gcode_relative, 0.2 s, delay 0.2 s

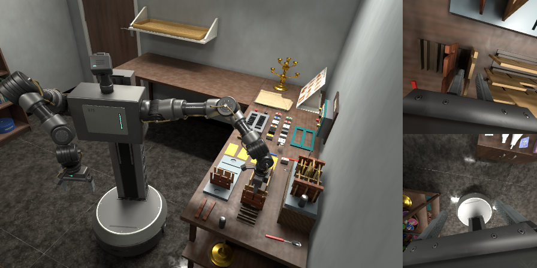R 455 -35 161, 0 0 -100, 0 -100 0, 110. L 315 792 86, -1 0 -100, -93 37 1, 27. Base. Camera 1221 489 1063, -81 0 -58, -4 100 6

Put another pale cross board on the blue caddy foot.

T2 G91 G1 X0.0 Y0.0 Z0.0 A0.0 B0.0 C0.0 S0.0
